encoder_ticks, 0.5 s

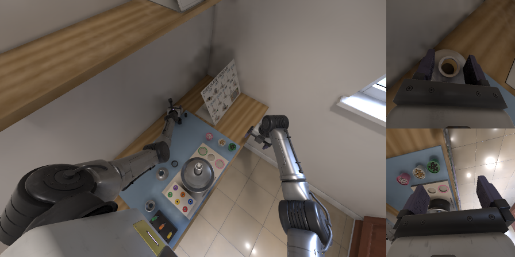R joints 58 5 -58 57 49 -93 41, 628 -45 1030, 0 0 -100, 0 -100 0, 94. L joints 29 5 48 43 12 -5 147, 599 542 842, 73 51 -45, 57 -82 0, 58. Torso joints 612. Base. Camera 209 41 1662, 36 30 -88, 64 -77 0
2711,2109,1384,2696,2601,989,2519,94,2375,2101,2591,2532,2186,1995,3726,58,612,0,0,2048

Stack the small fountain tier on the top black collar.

2711,2109,1384,2696,2601,989,2519,94,2375,2101,2591,2532,2186,1995,3726,13,612,0,0,2048
